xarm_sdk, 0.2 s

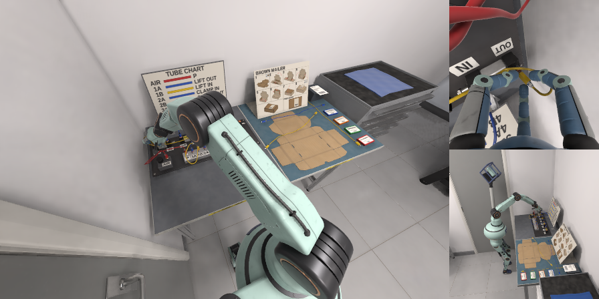R 670 373 81, 45 46 -77, 53 55 64, 22, tips 0 -19 146, 16 9 146, -16 9 146. Base. Head -20 53. Camera 39 185 709, 56 -21 -80, -34 -94 0
arm.set_servo_cartesian([670.4, 372.7, 80.6, 140.1, -0.1, 135.9])
arm.set_gripper_position(129)
arm.move_thumb(0.0, -19.5, 146.0)
arm.move_index(15.8, 9.1, 145.9)
arm.move_middle(-16.3, 8.9, 145.9)
base.move(0.0, 0.0, 0.0)
head.move(-20.1, 53.1)

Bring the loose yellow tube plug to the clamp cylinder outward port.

arm.set_servo_cartesian([672.4, 373.9, 80.7, 147.2, -0.2, 135.9])
arm.set_gripper_position(183)
arm.move_thumb(0.0, -21.8, 146.7)
arm.move_index(19.8, 12.1, 146.9)
arm.move_middle(-20.3, 11.9, 147.0)
base.move(0.1, 0.0, 0.0)
